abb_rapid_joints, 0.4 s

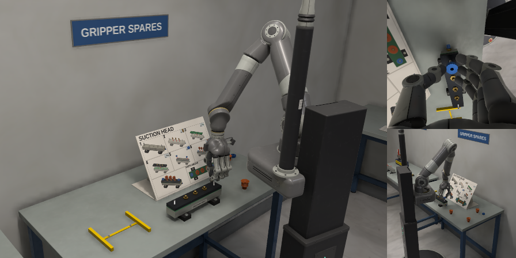R joints 18 37 53 139 -65 35 -112, 340 187 971, -6 4 -100, -100 -7 5, 25, tips 0 -24 176, 30 18 177, 0 24 178, -30 19 177. Torso joints 887. Base. Camera -958 1033 1799, 81 -46 -37, -48 -88 3
MoveAbsJ [18.2,36.6,52.7,139.5,-64.8,35.0,-112.1], vmax, fine, tool0;
g_MoveTo 25.2;
Set_thumb [0.0,-24.2,175.7];
Set_index [30.3,17.9,177.2];
Set_middle [0.0,24.3,178.5];
Set_ring [-30.3,19.4,177.0];
Set_torso [887.1];
Set_base [0.0,0.0,0.0];

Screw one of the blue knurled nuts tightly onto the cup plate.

MoveAbsJ [16.1,37.8,50.2,139.1,-66.8,33.7,-109.9], vmax, fine, tool0;
g_MoveTo 10.5;
Set_thumb [0.0,-19.6,175.0];
Set_index [30.3,17.8,176.8];
Set_middle [0.0,16.6,176.7];
Set_ring [-30.3,19.6,177.6];
